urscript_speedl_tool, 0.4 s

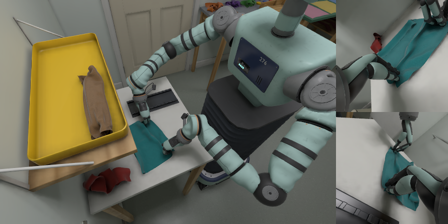R -84 696 459, 0 100 0, 27 0 -96, 0, tips 11 36 104, 20 44 106, 4 40 104. L 23 695 307, -3 100 7, 89 0 45, 0, tips 13 -31 106, 22 -40 105, 3 -42 106. Base. Camera 709, 2 80 59, 100 -3 0

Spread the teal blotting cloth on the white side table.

speedl(in_tool([-0.004, 0.003, -0.043, -0.01, -0.01, 0.01]), a=5) # right
rq_move(255) # right
set_thumb([0.000, 0.000, 0.000]) # right
set_index([0.000, 0.000, 0.000]) # right
set_middle([0.000, 0.000, 0.000]) # right
speedl(in_tool([0.000, -0.012, -0.043, 0.02, 0.00, 0.03]), a=5) # left
rq_move(255) # left
set_thumb([0.000, 0.000, 0.000]) # left
set_index([-0.001, 0.003, 0.000]) # left
set_middle([0.000, 0.000, 0.000]) # left
set_base([0.000, 0.000, 0.000])
